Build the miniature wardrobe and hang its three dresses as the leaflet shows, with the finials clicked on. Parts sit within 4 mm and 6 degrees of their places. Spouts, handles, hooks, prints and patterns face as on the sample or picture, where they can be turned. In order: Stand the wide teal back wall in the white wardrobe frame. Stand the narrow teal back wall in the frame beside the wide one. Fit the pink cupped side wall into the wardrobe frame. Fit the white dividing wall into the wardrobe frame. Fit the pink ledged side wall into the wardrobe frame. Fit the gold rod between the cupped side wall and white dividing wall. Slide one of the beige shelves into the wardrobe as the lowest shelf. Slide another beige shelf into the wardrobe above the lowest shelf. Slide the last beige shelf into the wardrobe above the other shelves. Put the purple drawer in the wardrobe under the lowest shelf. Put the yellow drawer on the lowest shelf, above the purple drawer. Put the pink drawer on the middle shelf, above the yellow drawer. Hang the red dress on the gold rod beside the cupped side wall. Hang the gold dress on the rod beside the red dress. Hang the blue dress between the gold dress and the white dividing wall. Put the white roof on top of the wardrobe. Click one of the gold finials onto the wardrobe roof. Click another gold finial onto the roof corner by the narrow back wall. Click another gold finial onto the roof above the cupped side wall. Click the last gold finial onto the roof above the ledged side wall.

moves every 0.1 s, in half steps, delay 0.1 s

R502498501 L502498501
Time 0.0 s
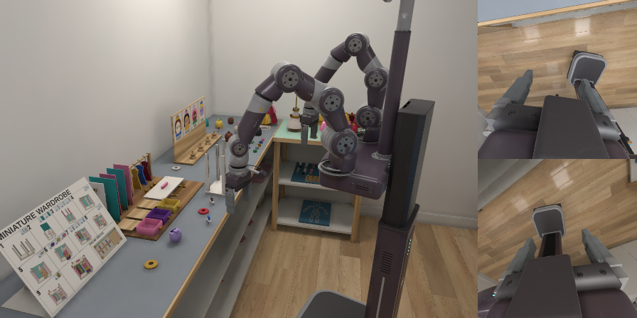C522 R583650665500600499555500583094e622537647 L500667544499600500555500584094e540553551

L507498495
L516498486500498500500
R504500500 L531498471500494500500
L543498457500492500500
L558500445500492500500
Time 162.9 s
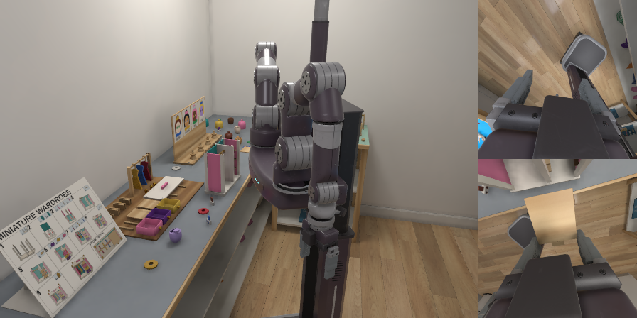C522 R524672682489599503534501594073e530548656 L555668461500600500451500587094e552542474

R487594534502502501500
R487580529
R490564524
R492544516
R495526509
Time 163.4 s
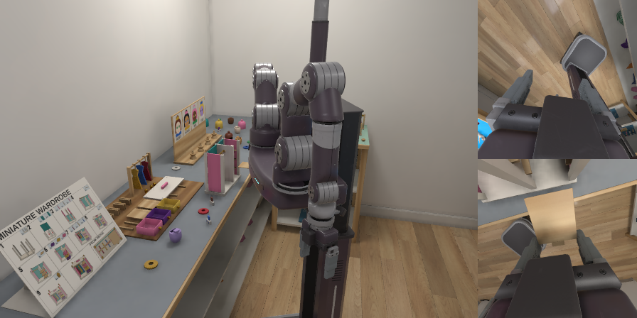C522 R521695690489599503535501594073e528570668 L555668462500600500451500587094e552542474

R497514505
R496508503
hold
hold
hold
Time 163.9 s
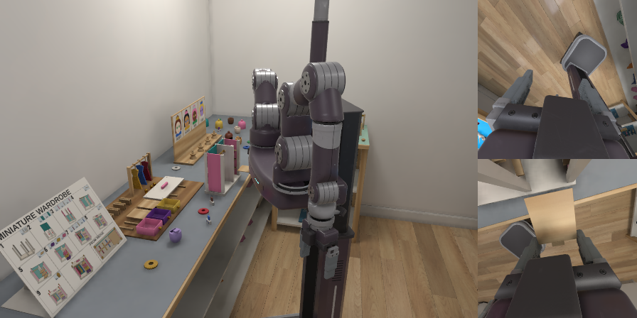C522 R520700691489599503535501594073e527575669 L555668461500600500451500587094e552542474

hold
hold
R497498496
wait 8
R487500502
R474500507
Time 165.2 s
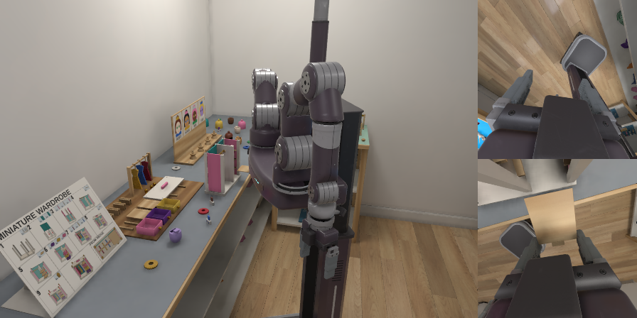C522 R520700691489599503535501594073e527575669 L555668461500600500451500587094e552542474

R465500511
R459500515
R456504515
R457506514
R459508515
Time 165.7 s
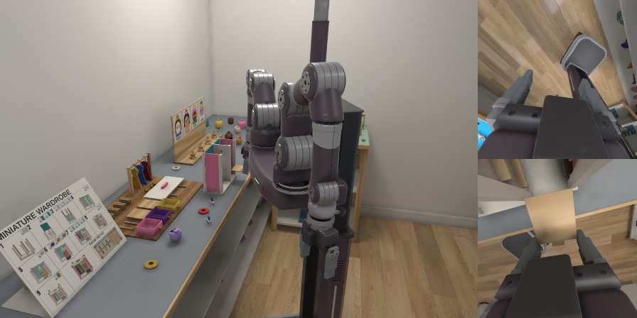C522 R511701694489599503535501594073e520576671 L555668461500600500451500587094e552542474

R461510514
R470508509
R478504507
R487502504
R490502502
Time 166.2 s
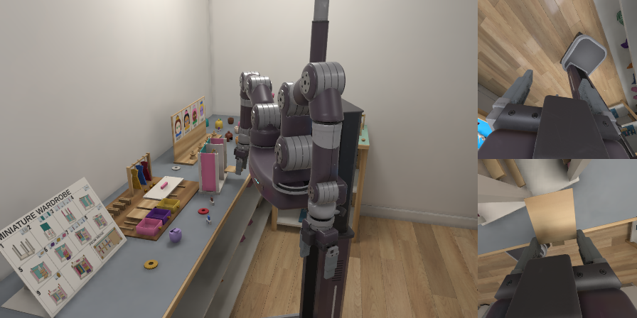C522 R503703698489599504535501594073e514579673 L555668461500600500451500587094e552542474

hold
hold
hold
hold
R505496498
R513492500
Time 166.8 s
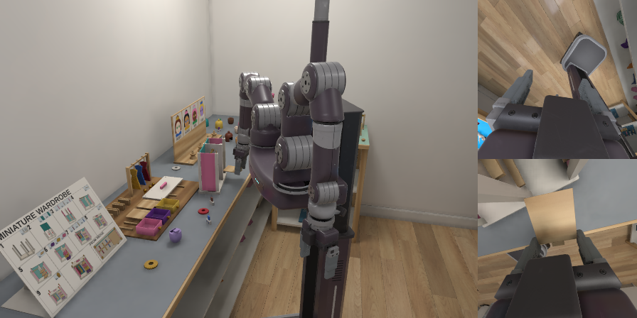C522 R502703698488599504535501594073e513580673 L555668461500600500451500587094e552542474

R513492505500494500500
R508492506500488500500
R504492509501486498500
R502494510501486498500
R500494509500488500500
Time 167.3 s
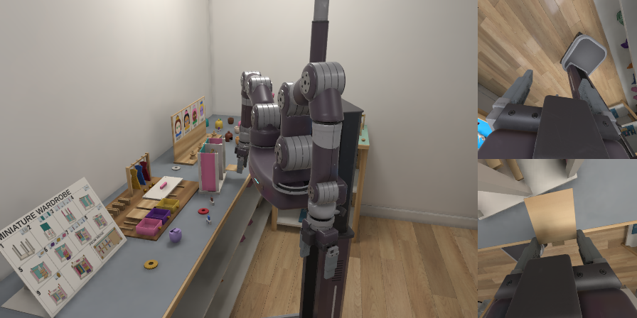C522 R504702700488599503528500596073e515579673 L555668461500600500451500587094e552542474

R500494509500488500500
R502494510500486500500
R500494509502486501500
R495496506
R489496503500496500500
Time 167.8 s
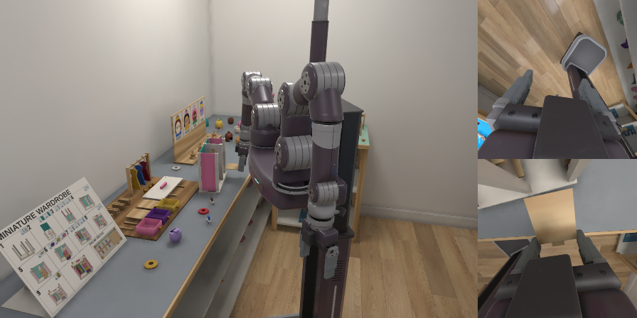C522 R504701703488599501515500599073e516579674 L555668461500600500451500587094e552542474

R490498502
R491498500
hold
hold
hold
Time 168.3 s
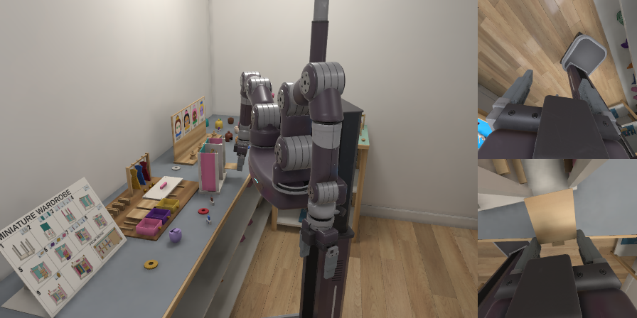C522 R502700704488599501513500599073e515579674 L555668461500600500451500587094e552542474

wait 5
R496498500
R488498501
R475498500
R462498503
R457502505
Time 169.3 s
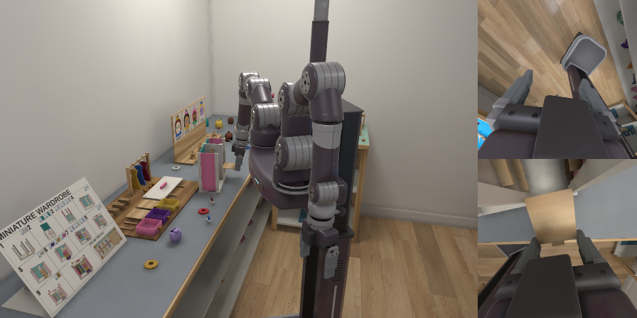C522 R498700704488599501513501599073e513580674 L555668461500600500451500587094e552542474

R455508504
R457510505
R460508504
R470506502
R479504501
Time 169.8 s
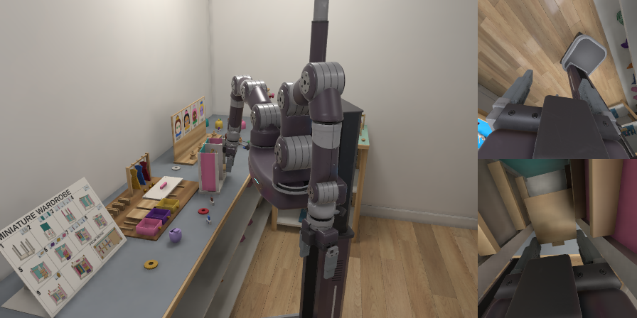C522 R487703706488599501513501599073e505583673 L555668461500600500451500587094e552542474

R486502502
R493500501
hold
R499498497
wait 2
R501498498500500500510
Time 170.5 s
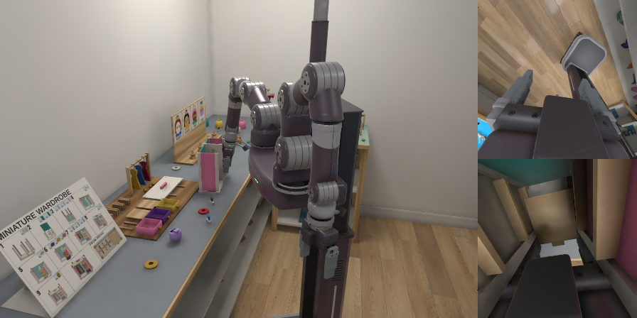C522 R484704706488599501513500599073e503585673 L555668461500600500451500587094e552542474

hold
hold
hold
R501498498
R513498498
R522500496
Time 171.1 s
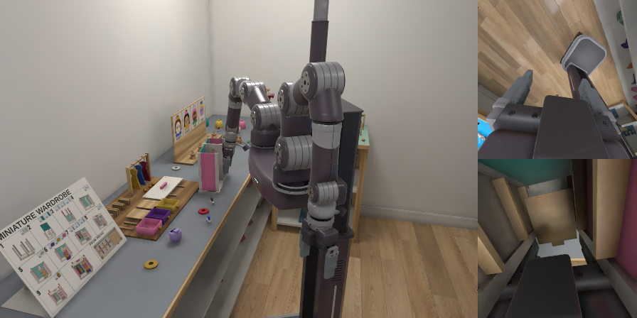C522 R485704706488599501513501599083e503585673 L555668461500600500451500587094e552542474

R519500494500498504500
R511500497502498510500
R505500498502500513500
R502500496501500512500
R501500498502500510500
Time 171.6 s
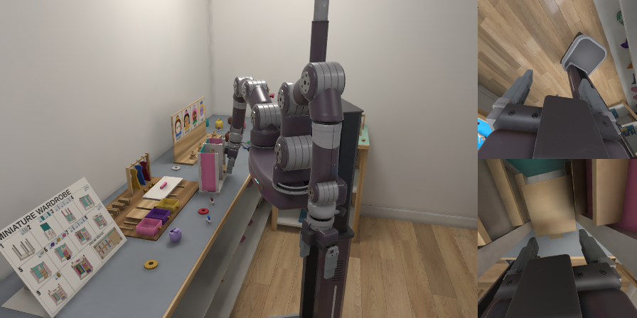C522 R489704705482598502513501599083e508585674 L555668461500600500451500587094e552542474

R500500500503500508500
R501498498502500505500
R501498498500500504500
hold
hold
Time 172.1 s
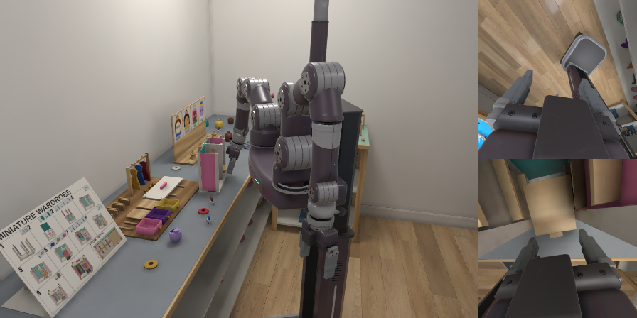C522 R489704705475597503513501599083e511586674 L555668461500600500451500587094e552542474

hold
R499498497500500500460
R499498497500500500460
R499498497500500500467
hold
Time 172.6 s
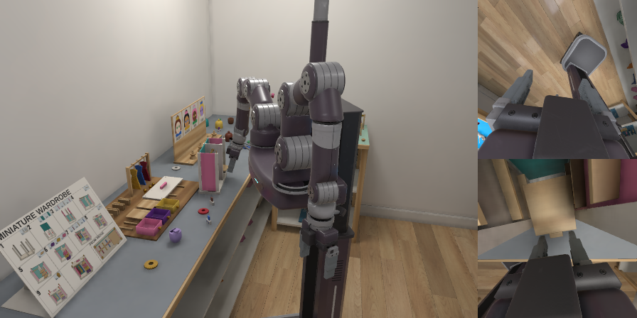C522 R489705705475597502513501599043e511586674 L555668461500600500451500587094e552542474

R496498500
R487498500
R479498501
R477498501
R478498502
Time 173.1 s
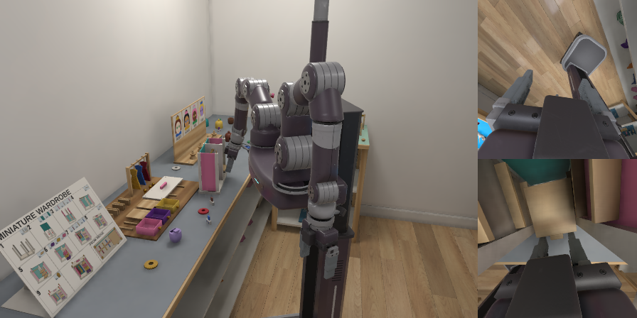C522 R486705706475597502513501599042e509586673 L555668461500600500451500587094e552542474

R484498501
R489498499
R491498500
hold
hold
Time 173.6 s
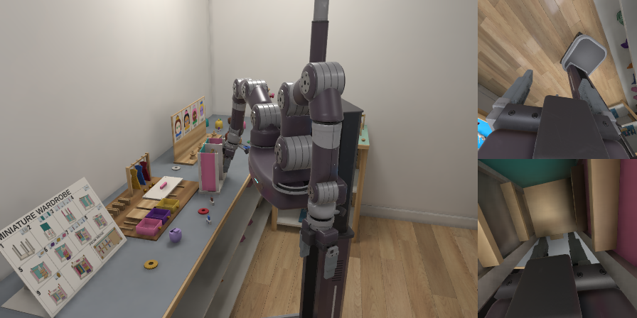C522 R482705706475597502513501599042e507587673 L555668461500600500451500587094e552542474

hold
R505496498
R511496497501500498500
R513496496
R511498497
R508498497
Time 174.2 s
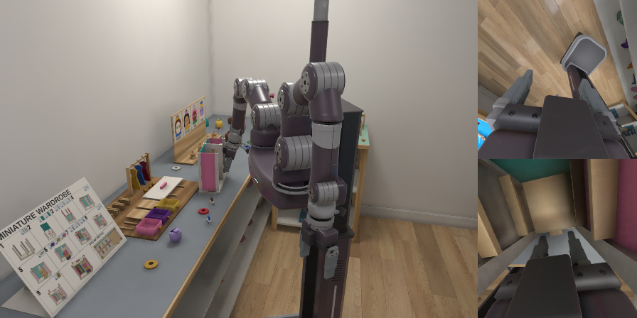C522 R485704706475597503513500599042e508586673 L555668461500600500451500587094e552542474

R505498498
hold
hold
R499498497501500498492
hold
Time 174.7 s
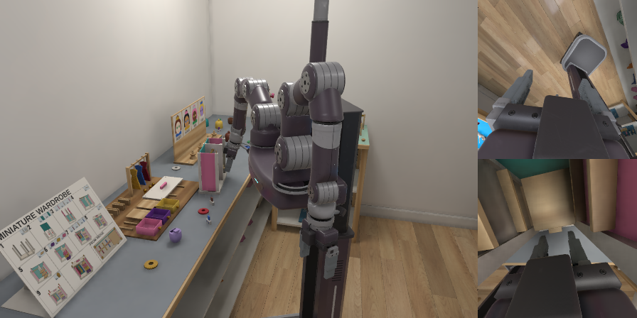C522 R486704706476597503513500599042e509586673 L555668461500600500451500587094e552542474

R501498498500500500500
hold
R496498500
R487498500
R485498499
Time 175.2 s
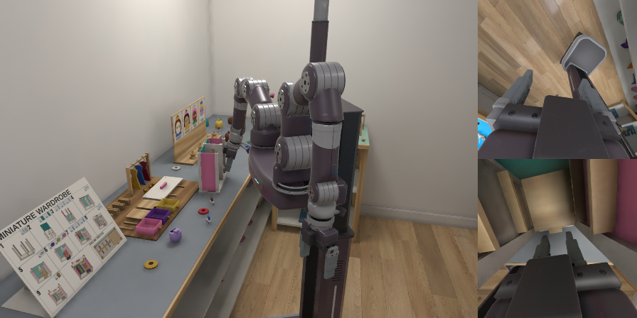C522 R485704706476597503513500599034e508586673 L555668461500600500451500587094e552542474

R489498499
R493498501
hold
hold
R499498497500500500466
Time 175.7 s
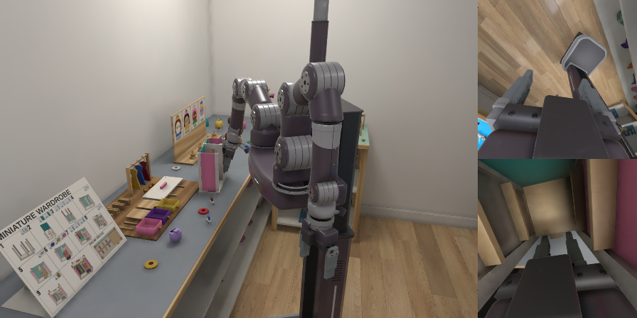C522 R483704706476597503513500599034e507586673 L555668461500600500451500587094e552542474

hold
hold
hold
R501498498
R505498498
R505498498
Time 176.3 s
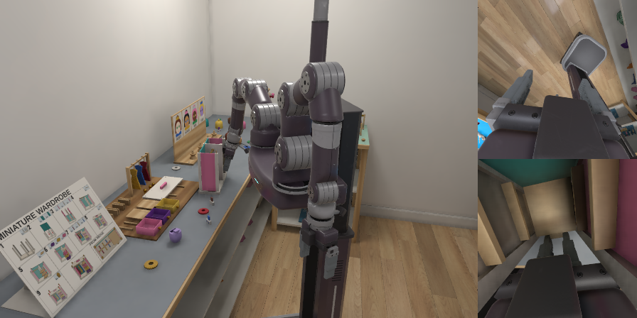C522 R483704706476597503513501599023e507586673 L555668461500600500451500587094e552542474

R501498498
R494498499
R491498500
R494498499500500500519
R496498498
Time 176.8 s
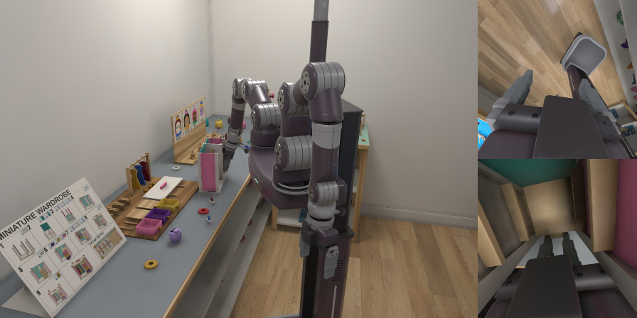C522 R483704706476597503513501599023e506586673 L555668461500600500451500587094e552542474

hold
hold
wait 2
R513494498
R528490494
R543484491
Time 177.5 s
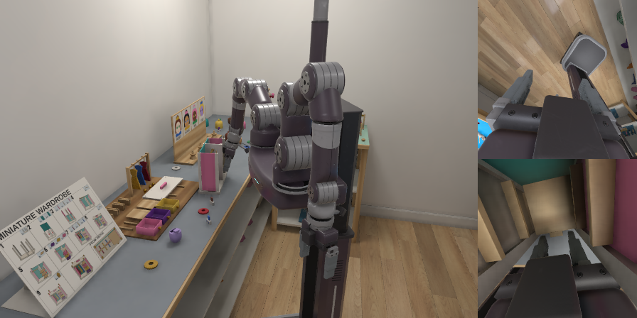C522 R484703706476597502513501599042e507586673 L555668461500600500451500587094e552542474

R550476486
R537466472
R519456460498500499500
R505442444496500498500
R498430431495500497539
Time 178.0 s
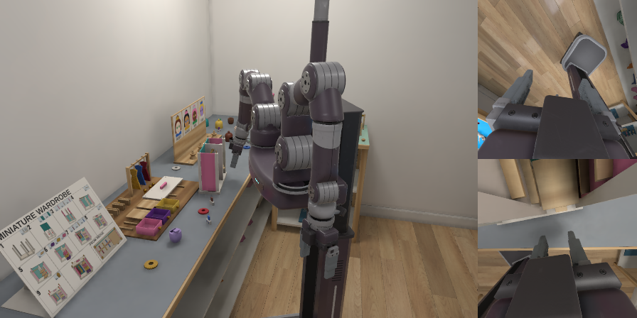C522 R493695699476597502513501599042e513576670 L555668462500600500451500587094e552542474

R497424424495500497500
R496424421495500497500
R492424419495500497500
R489424418495502497500
R484426417493502496500
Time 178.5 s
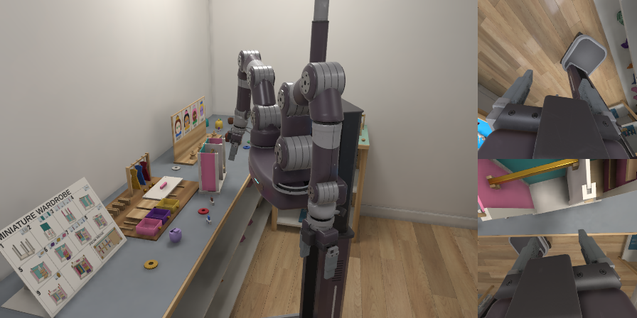C522 R492674679478598499514504599081e513554656 L555668461500600500451500587094e552542474

R478430416494502495500
R468436414496502495500
R459444413496502495500e478442434 Le499500502
R450454415496502495500
R439464418497502494500
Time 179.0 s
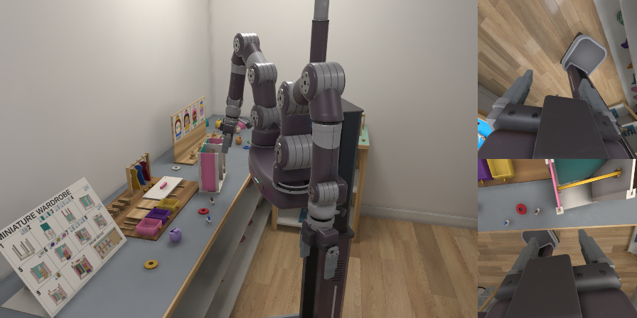C522 R485656657483598498517505598081e509536637 L555668461500600500451500587094e552542474

R427480424497504494500e479484467 Le502498492
R420496429498504495500
R415512433500504496500
R412526439
R411536445500502500500
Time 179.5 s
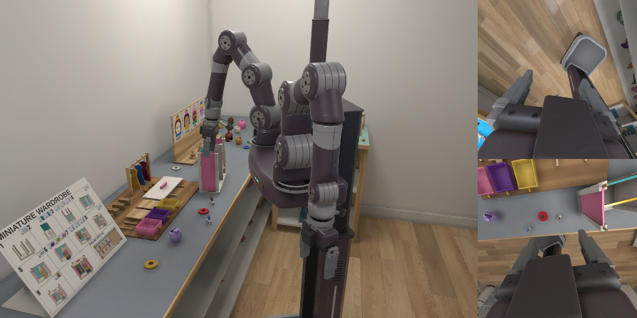C522 R465655637488599498520504598081e496532624 L555668461500600500451500587094e552542473

R411542449500504500500
R412546452
R413550455499502502500
R414554457501502503500
R415558460502502501500
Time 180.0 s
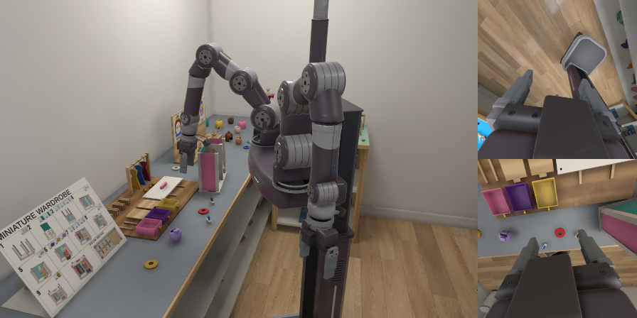C522 R442669624490599499523503597081e474544618 L555668461500600500451500587094e552542473

R415558460502502501500
R417560461503502504500
R418562462
R418562462501502503500
R420560463501502503500
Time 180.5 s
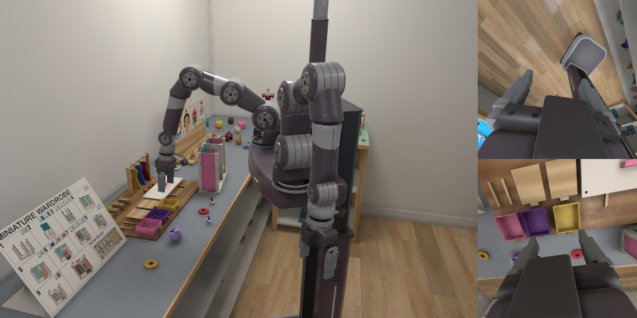C522 R420686613490599501525501597081e458563610 L555668461500600500451500587094e552542473

R424558465503502504500
R437550469
R452538475501502503500
R466524482
R479516489
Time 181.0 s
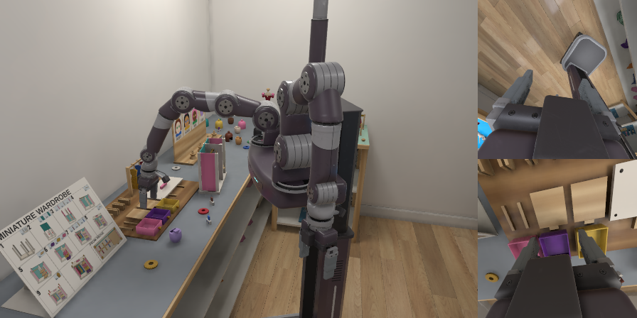C522 R403699605489599503526500596081e450583603 L555668461500600500451500587094e552542473

R488508494
R495504497
hold
R500500500
hold
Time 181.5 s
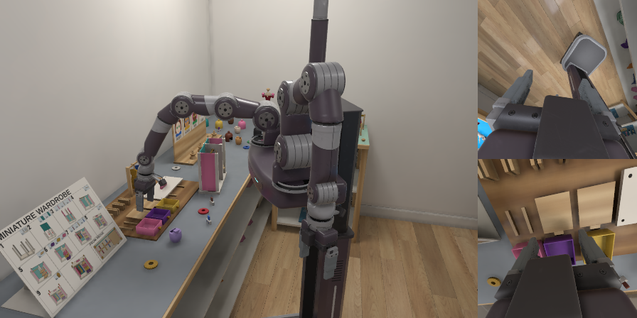C522 R400701604488599503526500596081e449588602 L555668461500600500451500587094e552542473

hold
hold
hold
R504498502
R505498503
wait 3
R501510503
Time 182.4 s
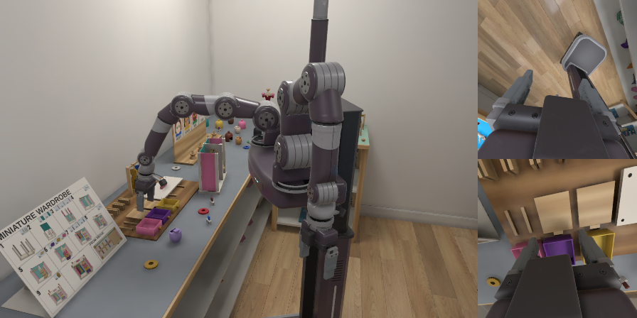C522 R400702604488599503526500596081e449588602 L555668461500600500451500587094e552542473

R501522503
R500530500
R500534500
R502536501
R502532501
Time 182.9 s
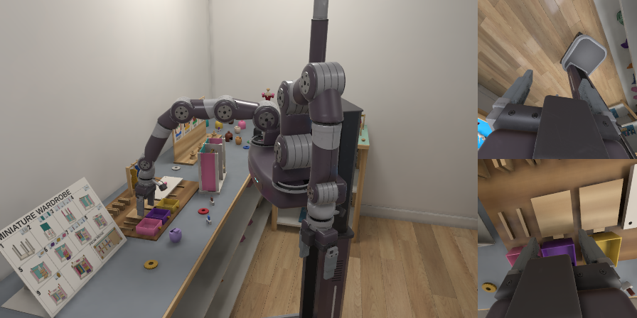C522 R400708604488599503526500596081e448594602 L555668461500600500451500587094e552542473

R500522500
R500514500
R502510501
R502506501
hold
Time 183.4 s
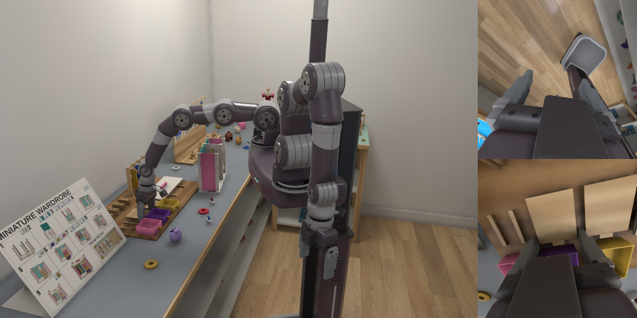C522 R400714604488599503526500596081e448600602 L555668461500600500451500587094e552542473

hold
R502498501500500500460
R502498501500500500460
R502498501500500500460
R502498501500500500490
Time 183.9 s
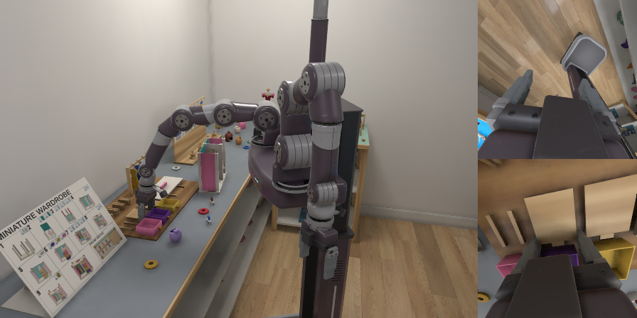C522 R400715604488599503526500596073e448601602 L555668461500600500451500587094e552542473

R502498501500500500490
R502498501500500500490
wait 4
R502484501
R502470501
R502454501
R504446500
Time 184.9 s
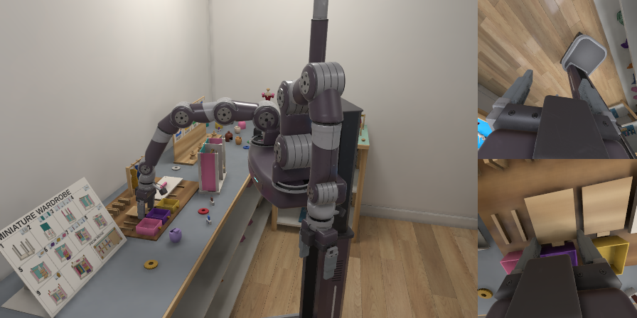C522 R400711604488599503526500596073e448598602 L555668461500600500451500587094e552542473

R504442500
R502446501
R502460501
R502474501
R500484500
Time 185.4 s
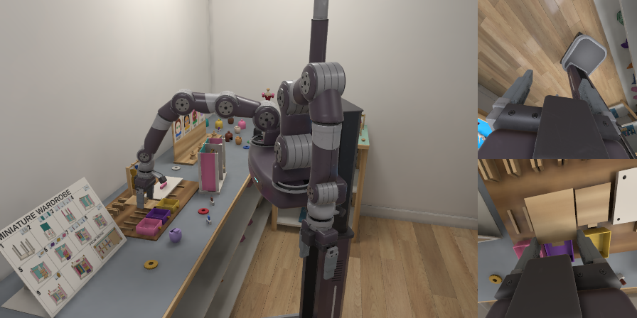C522 R400698604488599503526500596073e449585602 L555668461500600500451500587094e552542473

R502490501
R502494501
hold
hold
hold
R502500501 L502502501
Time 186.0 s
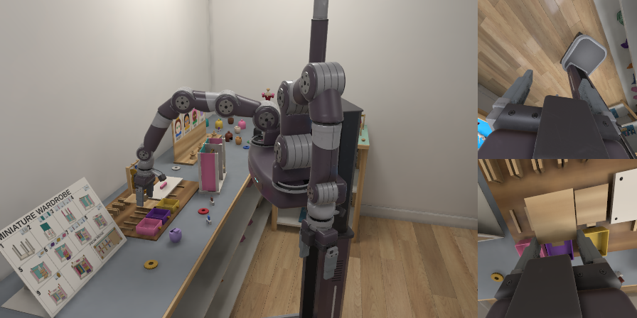C522 R400696604489599503526500596073e450583602 L555668461500600500451500587094e552542473

R502504501e500506500 L502506501e500506500
R502506501 L502506501e499508502
hold
hold
hold
R504498502
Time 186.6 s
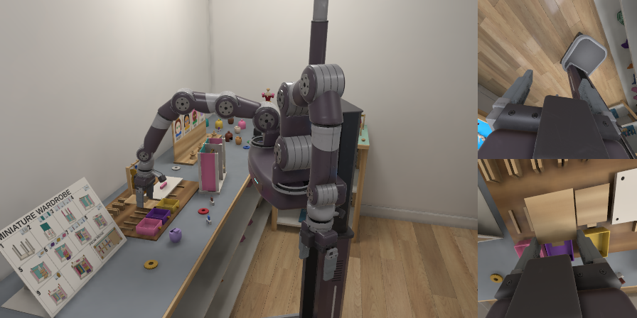C522 R400697604489599503526500596073e450584602 L555669461500600500451500587094e552543473

R511490506 L503500499
R522480509
R536466517
R551452524500498500500
R564442529
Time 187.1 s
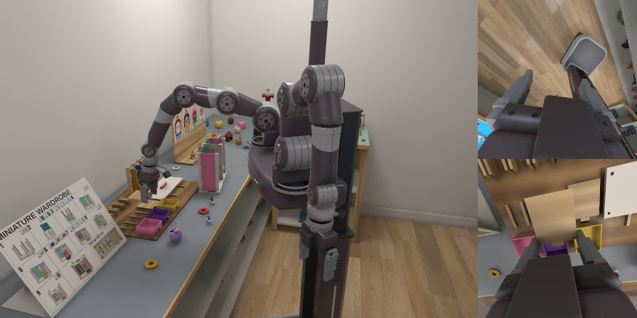C522 R406692607488599503526500597073e451578604 L555669461500600500451500587094e552543473

R573434533
R578432536501498498500
R578434536
R579436539499498497500
R580438542499498497500
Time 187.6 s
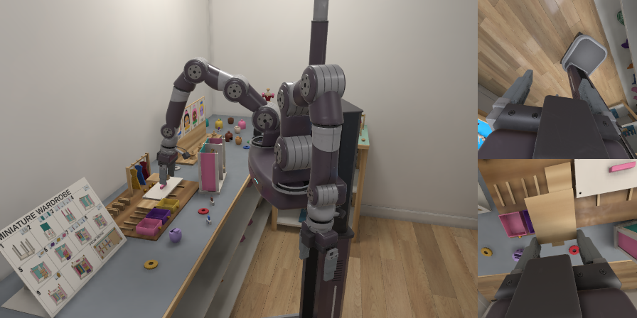C522 R425674617487599503524500597073e463556610 L555669461500600500451500587094e552543473

R582444542
R583450543501498498500
R586456547
R590460549501498498500
R590466552501498498500
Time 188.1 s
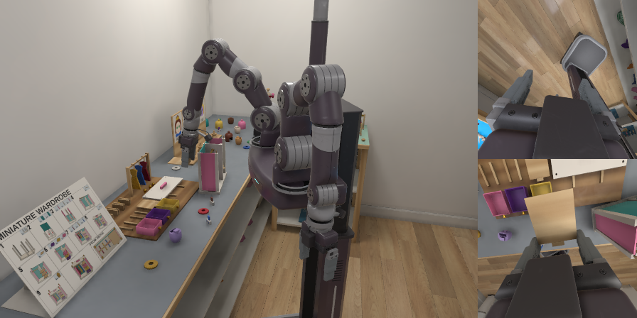C522 R448660629487599503523500597073e480540617 L555669461500600500451500587094e552543473

R589472553501498498500
R591478554499498497500
R593482555499496497500
R592488557
R591492559
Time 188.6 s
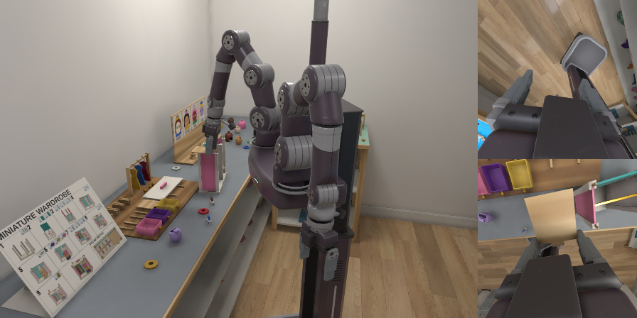C522 R472653643487599501520501598073e499532624 L555669461500600500451500587094e552543473

R589496562504498497500
R588502564
R584510568501498498500
R578518572501496498500
R569528576
